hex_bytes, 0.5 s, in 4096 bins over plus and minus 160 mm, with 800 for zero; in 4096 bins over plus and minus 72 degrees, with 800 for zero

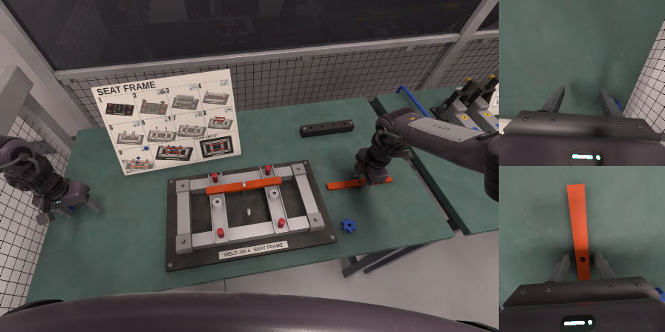R 379 716 422, 0 100 0, 15 0 -99, 48. L -491 666 292, 0 100 0, -97 0 -24, 66. Base. Head 3 56. Camera 710, 0 83 56, 100 0 0

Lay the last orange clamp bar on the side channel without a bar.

7FE8008087FC8007FFEE180080080080080080066C800800800800800
